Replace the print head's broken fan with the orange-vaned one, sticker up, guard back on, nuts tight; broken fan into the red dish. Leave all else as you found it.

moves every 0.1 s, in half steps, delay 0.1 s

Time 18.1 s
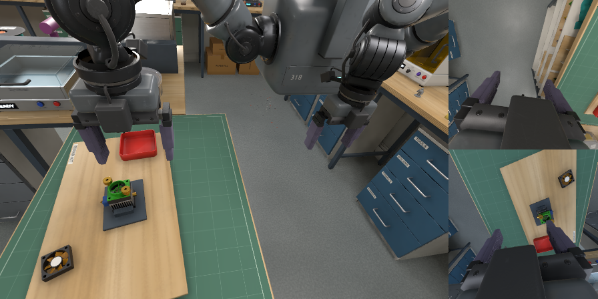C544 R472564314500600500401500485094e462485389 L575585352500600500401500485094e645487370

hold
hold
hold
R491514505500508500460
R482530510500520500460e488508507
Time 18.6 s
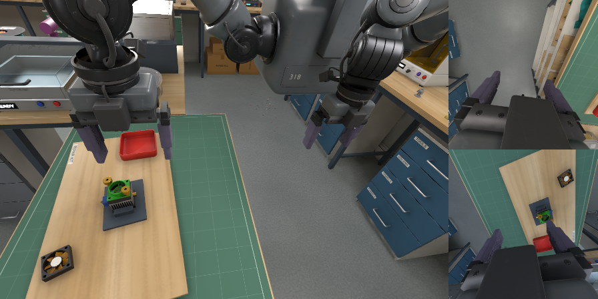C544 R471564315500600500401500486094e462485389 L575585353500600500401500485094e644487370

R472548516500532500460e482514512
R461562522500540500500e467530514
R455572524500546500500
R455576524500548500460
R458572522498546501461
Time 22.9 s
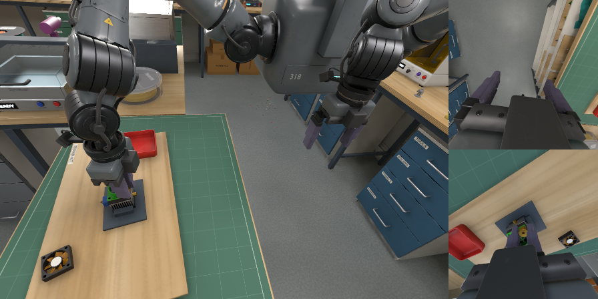C544 R454606325500600500509500400019e454494388 L575585353500600500401500485094e644486370

R496500498498392501500e513490494
R496500498498392501500e502500499
R497500497498390501500e499500498
R497500497498390501500e496504501
R497500497498392501500
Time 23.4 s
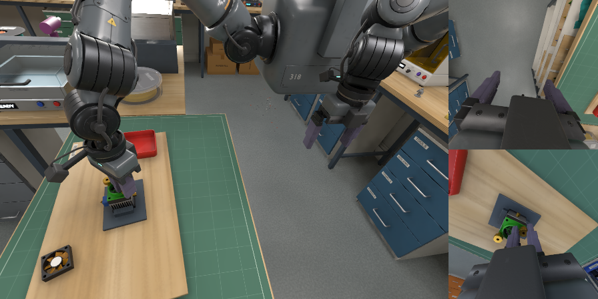C544 R454606325500600500591500458019e458490387 L575585353500600500401500485094e644486370

R497500497498392501500e502500499
R497500497500390500500e500500500
R499500496500390500500e497502500
R500500497498392501500e497502503
R500500497497392500500e498500501
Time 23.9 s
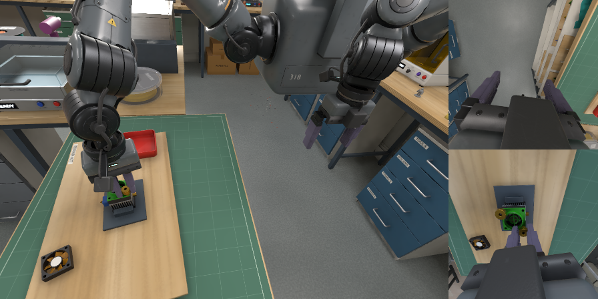C544 R454606325500600501582500557019e458490386 L575585353500600500401500485094e644487370

R500500497500390500500e497502503
R500500497500390500500
R500500497500390500500e516488492
R502500499500416500500
R502500499500460500500
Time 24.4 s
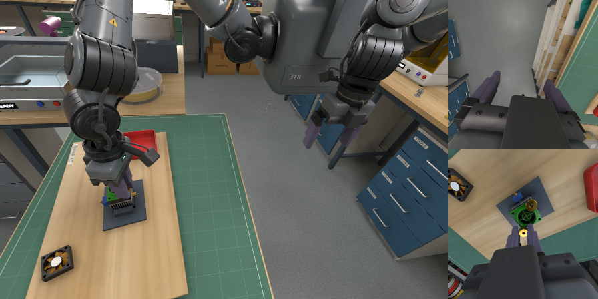C544 R453606325500600500494500600019e460489386 L575585353500600500401500485094e644487370

hold
hold
R502500499500500500510
R502500499500500500508
hold
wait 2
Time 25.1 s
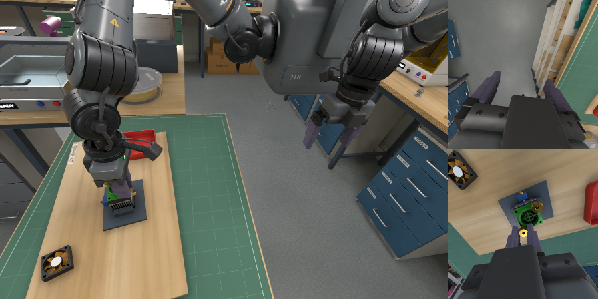C544 R453606325500600500484500599018e461488385 L575585353500600500401500485094e644487370

R498500501
R498500501500510500500
R500500500500548500500
R500500500500588500500
R500500500500606500500
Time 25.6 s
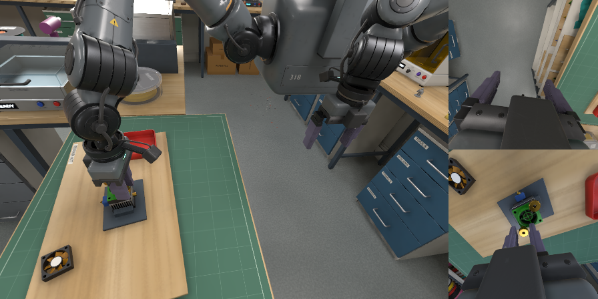C544 R454606325500600500500500600026e460489386 L575585353500600500401500485094e644487370

R500500500500608500500
R500500500500608500500
R500500500500608500500
R500500500500610500500
R500500500500610500500
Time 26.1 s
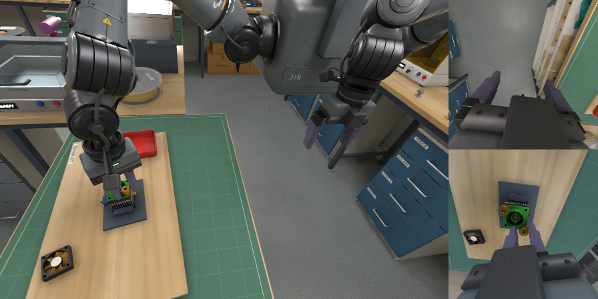C544 R454606325500600500585500552026e452497389 L575585353500600500401500485094e644487370

R500500500500608500500
R500500500498610501500
R500500500500610500500
R500502500500608500500
R500500500500608500500e487522503
